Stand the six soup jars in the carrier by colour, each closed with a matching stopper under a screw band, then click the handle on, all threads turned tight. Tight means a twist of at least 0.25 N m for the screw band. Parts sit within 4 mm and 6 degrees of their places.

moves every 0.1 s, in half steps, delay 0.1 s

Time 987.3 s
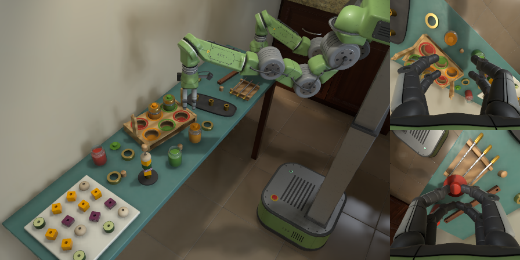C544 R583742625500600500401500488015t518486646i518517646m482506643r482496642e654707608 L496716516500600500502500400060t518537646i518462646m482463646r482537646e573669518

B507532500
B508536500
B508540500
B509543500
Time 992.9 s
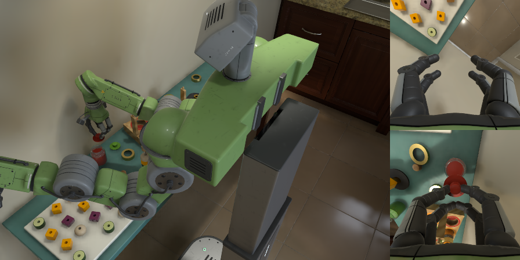C544 R407742494501600500415501553015t518486646i518517646m482506643r482496643e481697477 L351716380500600500502500400060t518537646i518462646m482463646r482537646e428669381

hold
R504500502
hold
hold
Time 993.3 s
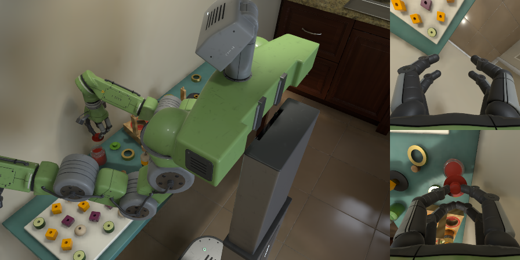C544 R406742494500600500415500553015t518486646i518517646m482506643r482496643e480697478 L352716380500600500502500400060t518537646i518462646m482463646r482537646e428669381

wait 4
R504498502
hold
hold
hold
R500508486
R495520472
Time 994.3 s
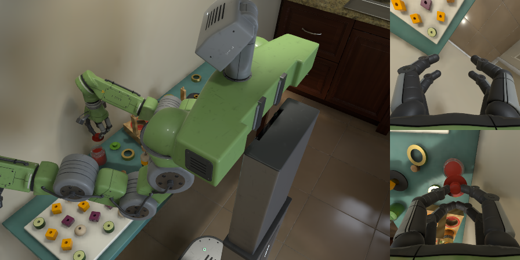C544 R406742494500600500415500553015t518486646i518517646m482506643r482496643e480698478 L352716380500600500502500400060t518537646i518462646m482463646r482537646e428669381

R492528469
R493526477500500500500
R499528488
R504530496
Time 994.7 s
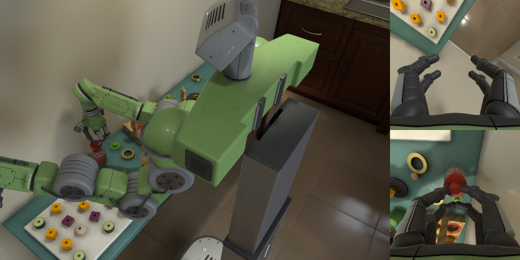C544 R404748489500600500415500553015t518486646i518517646m482506643r482496643e480699475 L351716380500600500502500400060t518537646i518462646m482463646r482537646e428669381

R504524500
R504518502
R506522499
R508532499
